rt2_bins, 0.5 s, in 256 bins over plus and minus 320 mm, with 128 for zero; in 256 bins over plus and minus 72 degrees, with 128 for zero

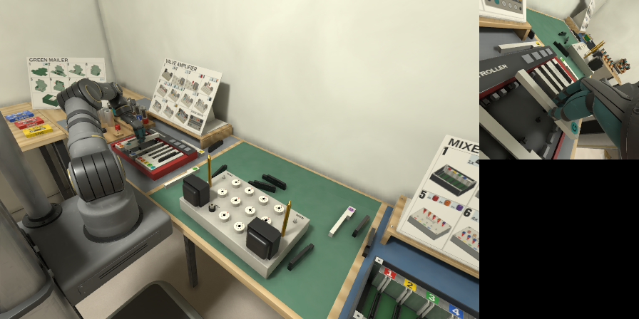R 357 363 80, 1 1 -100, 9 -100 -1, 7, tips 13 30 106, 19 50 107, 3 49 106. Base. Camera -87 -539 610, 65 51 -56, 64 -77 5

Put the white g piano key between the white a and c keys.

0 128 128 122 129 127 128 255 128 128 128 128 128 128 128 128 128 128 128 128
